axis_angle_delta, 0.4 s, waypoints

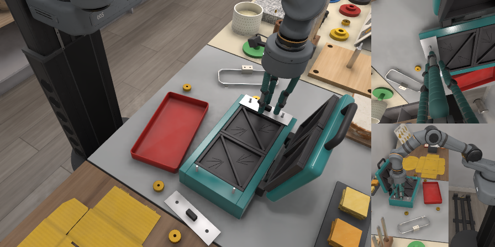R 647 66 85, 0 0 -100, 47 -88 0, 32. Base. Camera 748 -508 647, -35 54 -77, 84 55 1

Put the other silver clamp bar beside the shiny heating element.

position: 0.0 0.0 0.0; rotation: 0.45 -0.88 -0.16 0.1; gripper: 0.8
